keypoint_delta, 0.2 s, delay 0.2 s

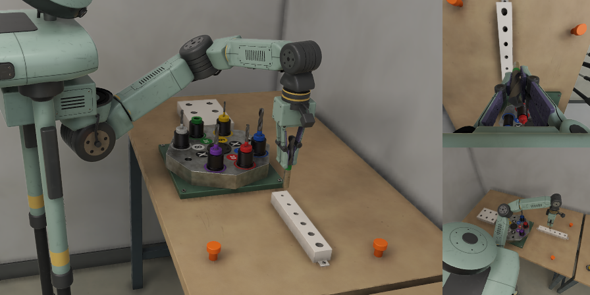R 191 599 1171, 0 100 -1, -96 -1 -29, 15. Base. Camera 787, 2 44 90, 100 -5 0

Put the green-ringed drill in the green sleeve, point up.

R444476593484500496513499504 B500500500
